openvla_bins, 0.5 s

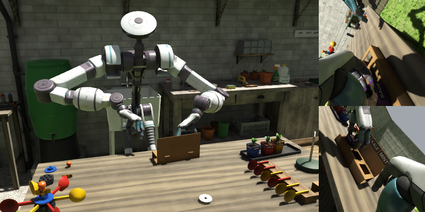R -140 180 1497, 6 99 -11, 79 -11 -61, 38, tips 21 18 153, 22 98 154, 8 54 93. L 163 212 1458, 14 97 -19, 94 -7 33, 62, tips 21 -17 153, 30 -102 155, 6 -98 155. Base. Camera 1502, -1 -96 -28

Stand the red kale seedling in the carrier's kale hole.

128 128 128 128 128 128 80 128 128 128 128 128 128 128 128 128 122 76 128 128 128 128 130 128 128 128 128 129 128 128 128 128 128 128 128
